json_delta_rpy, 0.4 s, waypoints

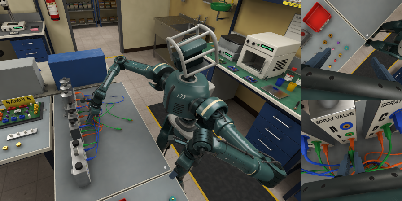R 534 -350 90, 48 -9 -87, -16 -99 1, 14. L 332 316 292, 9 -24 -97, -93 -36 1, 110. Base. Camera 663 571 940, -44 -65 -62, -84 54 3

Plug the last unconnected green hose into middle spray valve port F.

{"right": {"position": {"x": 7.0, "y": -4.8, "z": 1.1}, "rotation": {"roll": -0.1, "pitch": -0.7, "yaw": -0.5}, "grip": 0.00}, "left": {"position": {"x": 0.2, "y": 0.0, "z": -0.4}}, "base": {"forward": 0.2, "left": 0.0, "turn_left": 0.0}}
